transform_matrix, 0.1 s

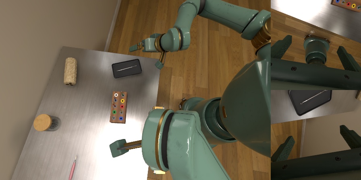R 588 -258 144, 56 -32 -76, 83 31 47, 110. L 555 130 300, 0 0 -100, 0 -100 0, 110. Camera 603 127 700, 2 -31 -95, -100 -3 -2
right matrix: -0.083 0.825 0.559 0.588 0.894 0.309 -0.323 -0.258 -0.439 0.473 -0.764 0.144; gripper: 0.110
left matrix: 1.000 -0.001 -0.001 0.555 -0.001 -1.000 0.000 0.130 -0.001 0.000 -1.000 0.300; gripper: 0.110

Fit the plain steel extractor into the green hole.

right matrix: -0.209 0.764 0.610 0.595 0.843 0.457 -0.283 -0.256 -0.495 0.455 -0.740 0.135
